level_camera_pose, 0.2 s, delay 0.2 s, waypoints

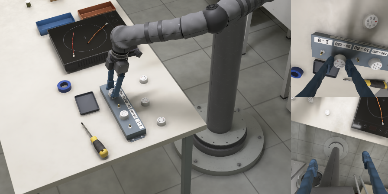R 38 982 1613, 0 100 0, -75 0 67, 124. L -184 1254 1295, -23 97 -11, 44 0 -90, 32. Camera 1327, -3 71 71, 100 4 0
R509745653500600500425500567124 L454813574477597489544500410032

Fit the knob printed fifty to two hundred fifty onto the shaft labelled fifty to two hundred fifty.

L454814574477597488545500411023
